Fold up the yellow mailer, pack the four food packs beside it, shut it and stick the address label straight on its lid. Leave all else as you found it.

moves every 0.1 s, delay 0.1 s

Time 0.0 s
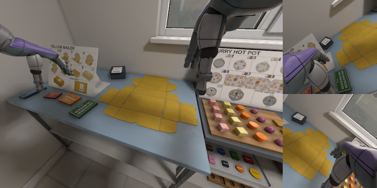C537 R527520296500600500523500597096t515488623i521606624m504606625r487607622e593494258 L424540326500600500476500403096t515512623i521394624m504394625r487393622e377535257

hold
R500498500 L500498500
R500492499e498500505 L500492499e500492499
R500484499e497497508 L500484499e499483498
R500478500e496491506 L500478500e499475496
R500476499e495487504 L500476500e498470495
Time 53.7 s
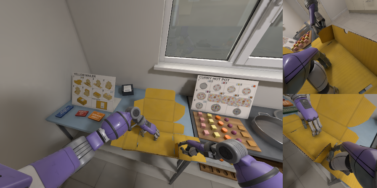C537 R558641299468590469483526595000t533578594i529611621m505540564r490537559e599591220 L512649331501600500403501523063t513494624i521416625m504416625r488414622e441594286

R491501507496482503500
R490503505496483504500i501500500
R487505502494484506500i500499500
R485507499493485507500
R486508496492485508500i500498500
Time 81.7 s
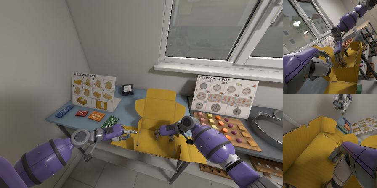C537 R535649327499600502403498525065t509506623i521585625m504586625r488586622e582590255 L480627319545587520421549465000t533422594i529390621m506460564r490462559e393584247

L495502501501499497500
L473503504503495492500
L461509504505492489500
L460515503506490488500
L466519501507488488500
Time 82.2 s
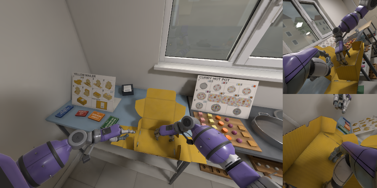C537 R535649327499600502403498525065t509506623i521585625m504586625r488586622e582590255 L474628320550583525426556463000t533422594i529390621m506460564r490462559e394586240

L471521498507486489500
L475522491507486491500
L478520483506487493500
L482516473504489495500
L486512464502492497500
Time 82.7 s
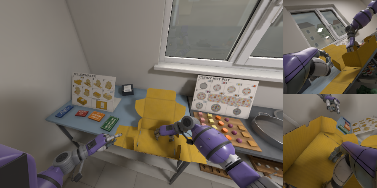C537 R535649327499600502403498525065t509506623i521585625m504586625r488586622e582590255 L459638317556568547448573456000t533422594i529390621m506460564r490462559e412598218

L491507472501495499500e511494472
L496503488
hold
hold
L496520503502493498500
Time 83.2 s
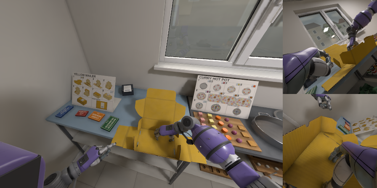C537 R535649327499600502403498525065t509506623i521585625m504586625r488586622e582590255 L454641306553565553453576454000t533422594i529390621m506460564r490462559e418597206

L490539505503485497500
L489547506504482497500
L490546506504482498500
L490544505503483498500e530515521
L491537504502485499500
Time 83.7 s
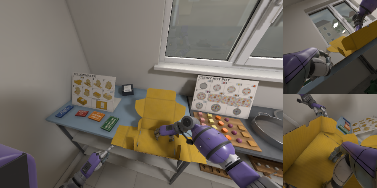C537 R535649327499600502403498525065t509506623i521585625m504586625r488586622e582590255 L449659309542559569469581449000t533422594i529390621m506460564r490462559e436605211

L495522503501491500500
hold
hold
L500501500499500500500
hold
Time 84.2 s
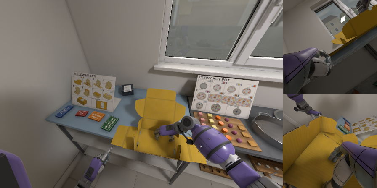C537 R535649327499600502403498525065t509506623i521585625m504586625r488586622e582590255 L446669310532557576477582448000t533422594i529390621m506460564r490462559e442609217

L500500502
L502499510
L504498518
L504492518500501500500
L502485513500502500500
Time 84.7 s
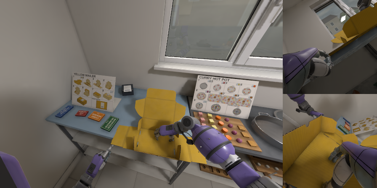C537 R535649327499600502403498525065t509506623i521585625m504586625r488586622e582590255 L447668315532557575478582447000t533422594i529390621m506460564r490462559e442609220

L502475508499505500500
L503469505499508501500
L506466503499511501500e473490487
L509467503498514501500
L511469504497516502500i500499500
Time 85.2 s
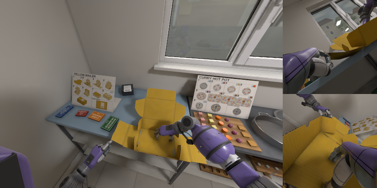C537 R535649327499600502403498525065t509506623i521585625m504586625r488586622e582590255 L450653318542559569469581450000t533422594i529391622m506460564r490462559e434607215

L513471505497517502500
L515474506496518503500i500498499
L517476507495517505500i500498499
L518477508494516506500
L521478508494516507500e461481530
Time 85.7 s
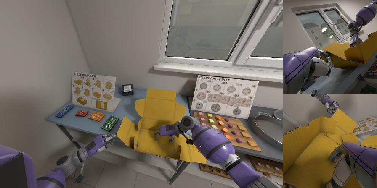C537 R535649327499600502403498525065t509506623i521585625m504586625r488586622e582590255 L458639320556567548449574456000t533422594i528391622m506460564r490462559e415600219

L524479506494515509500
L527480503493514511500i501498499
L531482500493512511500
L533485499494509511500
L534490497495508510500
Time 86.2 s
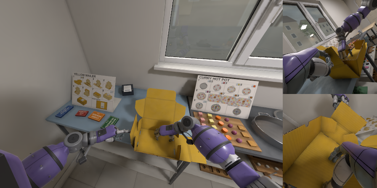C537 R535649327499600502403498525065t509506623i521585625m504586625r488586622e582590255 L473629321551582525426557464000t533422594i529390621m506460564r490462559e396588238

L531494496496506508500
L521498497498503505500
L507500499i501499500
L485503502501497495500
L467506505504494490500
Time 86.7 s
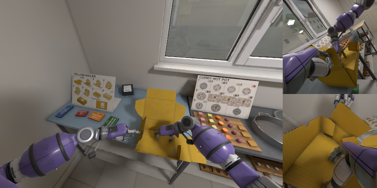C537 R535649327499600502403498525065t509506623i521585625m504586625r488586622e582590255 L482627319544588518419548467000t533422594i529389621m506460564r490462559e392581252

L461511505506491488500
L463516503507489488500i500501500
L467520500507487489500
L471522496506486490500
L475521489506486491500
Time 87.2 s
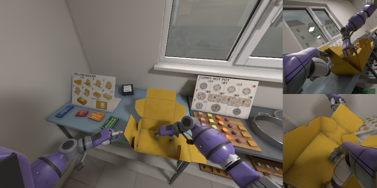C537 R535649327499600502403498525065t509506623i521585625m504586625r488586622e582590255 L464634321556574537438567460000t533422594i529390621m506460564r490462559e401592230

L479519481505488493500
L482515470503490496500e521502462
L486509466502493498500e514495463
L492505476e508496476
Le503499492
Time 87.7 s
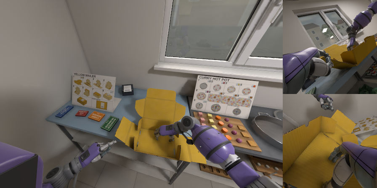C537 R535649327499600502403498525065t509506623i521585625m504586625r488586622e582590255 L454641308555566552453576455000t533422594i529390621m506460564r490462559e415597210

L500501501500500500500
hold
hold
Lt500506508i498501501m500501505r500501501
Lt497527524i496502502m500498526r500503514
Lt490564532i494503503m499474553r499491545
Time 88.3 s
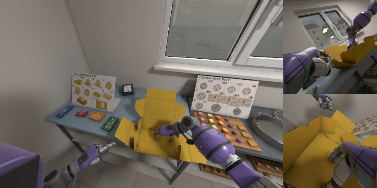C537 R535649327499600502403498525065t509506623i521585625m504586625r488586622e582590255 L454641307555565552453576455000t533423596i529390621m506461565r490462559e415596208

Lt487574522i494504502m499441554r497453561
Lt486558507m499443534r498436547
Lt490535496m500463509r499446518
Lm500481500
Lr500486498
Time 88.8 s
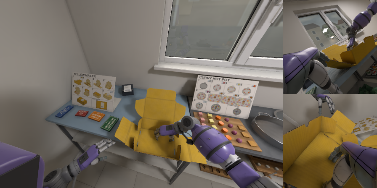C537 R535649327499600502403498525065t509506623i521585625m504586625r488586622e582590255 L454641307555565552453576455090t517504625i521394624m504404626r488407624e415596208

hold
hold
Lt500501500
hold
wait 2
Le494497501
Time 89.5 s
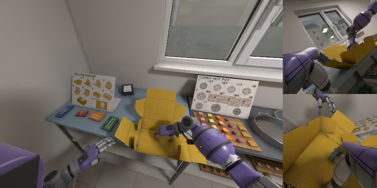C537 R535649327499600502403498525065t509506623i521585625m504586625r488586622e582590255 L454641307555565552453576455096t515512623i521394624m504394626r488394622e415596208

Le488494503
L501500500t500496501i500506501m500502499r500502499e485492504
L504499498495503503500t500491501i500513501m500508499r500507499e481489505
L508497496489507506500t500486501i500516501m500511500r500511500e472483510
L510496496486509508500t500487500i500514500m500513500r500512500
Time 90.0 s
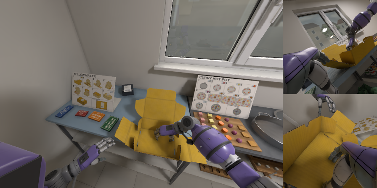C537 R535649327499600502403498525065t509506623i521585625m504586625r488586622e582590255 L454641307555568549451574454095t515509624i521401625m504397625r488397621e409593210

L510495496486510508500t500492500i500513500m500513500r500512500
L511496495487510508500t500497499i500513500m500512500r500512500
L511496495487509508500t500498498i500513500m500512500r500512500
L511496496486509508500t500492499i500512500m500512500r500512500
L512496496486510508500t500489500i500505500m500512500r500512500
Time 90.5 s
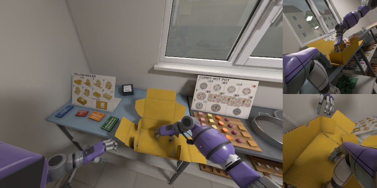C537 R535649327499600502403498525065t509506623i521585625m504586625r488586622e582590255 L460639303549584521433552448061t515496625i521424625m504417625r488416622e390579224

L512496496487510508500t500488500i500504500m500512500r500512500
L511497496487509508500t500488500i500503500m500505500r500505500
L511497496486509508500t500489500m500504500r500505500
L511496496486509508500t500498500
L511496495486509508500t501490498i499508499m500506499
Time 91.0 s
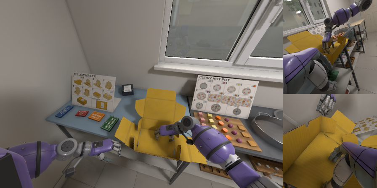C537 R535649327499600502403498525065t509506623i521585625m504586625r488586622e582590255 L466638299537593490417528451032t515479624i521432625m504431625r488430622e381562252

L513497495486509508500t500497500i500501500m500501500
L518495495486506509500t500494499i500502499m500501499e512513520
L523493495487502509500t499501501i500496501m500498501
L524492496493494507500
L522492498501487503500
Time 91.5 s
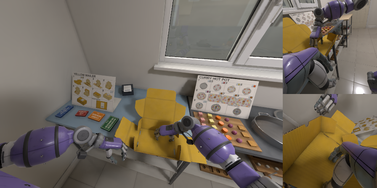C537 R535649327499600502403498525065t509506623i521585625m504586625r488586622e582590255 L473635295519591464409502458023t515472624i521435625m504434625r488433622e386566263

L519493499506483500500
L516494500508483498500
L514494501509484498500
L514494501509484498500
L514494501509484498500
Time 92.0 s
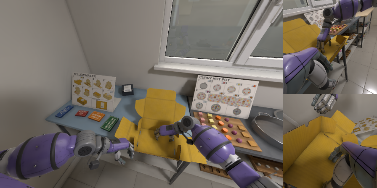C537 R535649327499600502403498525065t509506623i521585625m504586625r488586622e582590255 L483631295526594478424506435026t515474624i521433626m504432626r488433622e387570260

L513495502510484498500
L513495502510484498500
L513495501509484499500
L513496501509484499500
L513496502510484499500
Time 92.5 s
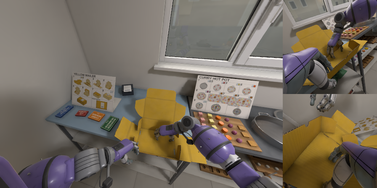C537 R535649327499600502403498525065t509506623i521585625m504586625r488586622e582590255 L491628296533594503446521418026t515474624i521433626m504432626r488433622e394585242

L514496501510483499500
L514496501509483499500
L516499502509484498500e545519460
L518504504509485499500e544515468
L518510505506491500500e531512487
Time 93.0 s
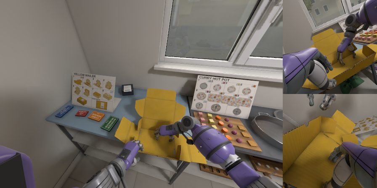C537 R535649327499600502403498525065t509506623i521585625m504586625r488586622e582590255 L498626298531591529475537411026t515474624i521433626m504432626r488433622e415600219

L516516506502496500500e517509504
L510513506501499500500e506505508
hold
hold
hold
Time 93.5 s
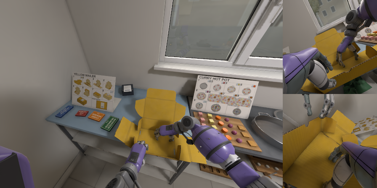C537 R535649327499600502403498525065t509506623i521585625m504586625r488586622e582590255 L504631300528589537483542411026t515474624i521433626m504432626r488433622e425604217

hold
hold
L500501500
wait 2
L500500501
hold
L500501501t500497500i500503500m500503500r500502500
L502506503t500494500i500506500m500506500r500505500
L504512505i500506500
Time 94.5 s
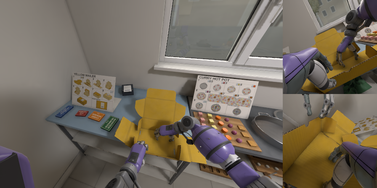C537 R535649327499600502403498525065t509506623i521585625m504586625r488586622e582590255 L504631300528589537482542411025t515473624i521433626m504433626r488433622e424604217

L505515507t500495500i500506500m500506500r500505500
L505516507t500496500i500506500m499506500r500505500
L505516507t500496500i500506500m499506500r500505500
L505515506t500495500i500507499m500506499r500505500
L503509504t500495500i500507499m500506499r500505500
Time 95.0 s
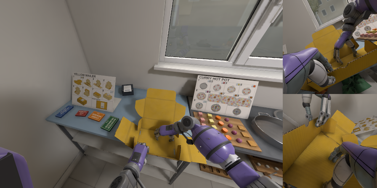C537 R535649327499600502403498525065t509506623i521585625m504586625r488586622e582590255 L507639303528589537482542411008t515466624i521443626m504443626r488441622e428606219

Lt500495500m500505500r500505500
Lt500499500i500501500m500501500r500506500
Lt501488495i500505497m501502498r500506500
Lt503476489i499512494m501505496
Lt504468484i499517492m501508495r501505497
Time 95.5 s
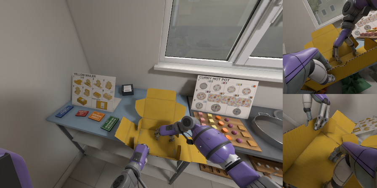C537 R535649327499600502403498525065t509506623i521585625m504586625r488586622e582590255 L507641304528589537482542411001t515463625i521448626m504447626r488448622e429606219

Lr501507497
hold
L500499504495499501500r501506497
L500499507488499502500i503516492r501507497
L501498508485500503500e499505531
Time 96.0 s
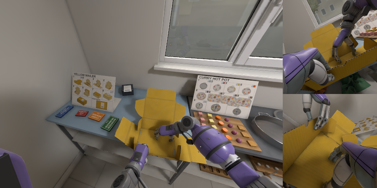C537 R535649327499600502403498525065t509506623i521585625m504586625r488586622e582590255 L507641305528590534482540410000t514461624i517449624m505448624r487449622e429607221

L501499508484500503500e502505532
L501499508484500503500
L501499507484500503500
L501499508484499503500
L501499508484499503500
